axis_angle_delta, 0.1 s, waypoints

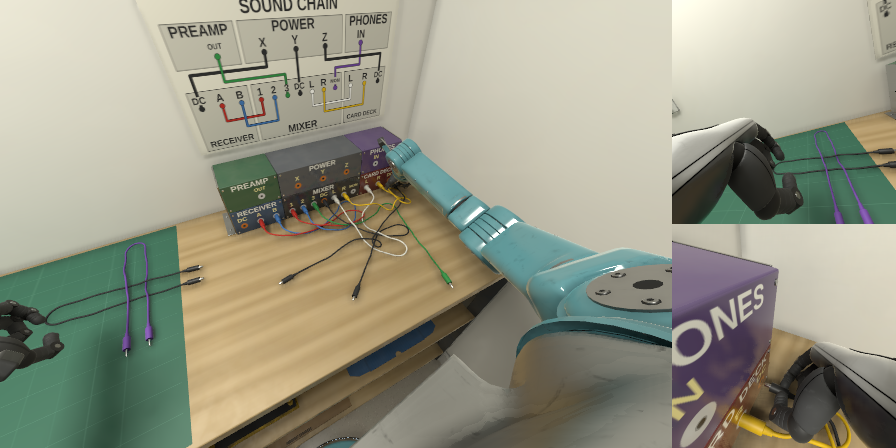R 605 -567 15, 48 8 -87, -15 -97 -18, 0, tips 17 35 107, 19 56 109, 7 46 61. L 525 242 119, 38 -28 -88, -90 -32 -29, 12, tips 17 -28 107, 17 -66 108, 6 -44 74. Base. Head -33 45. Camera 150 -44 510, 59 -39 -71, -55 -84 0

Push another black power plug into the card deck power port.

right position: 0.5 -0.1 0.1; rotation: -0.35 -0.90 0.26 0.2; gripper: 0.0; thumb: 0.1 1.5 -0.8; index: 0.2 -1.5 -0.9; middle: 0.0 0.0 -0.1
left position: 0.0 -0.1 0.1; rotation: 0.38 -0.09 -0.92 0.7; gripper: 1.2; thumb: -0.1 0.1 0.0; index: 0.0 0.0 0.0; middle: 0.0 0.0 0.0
base: 0.0 0.0 0.0
head: -0.1 0.0
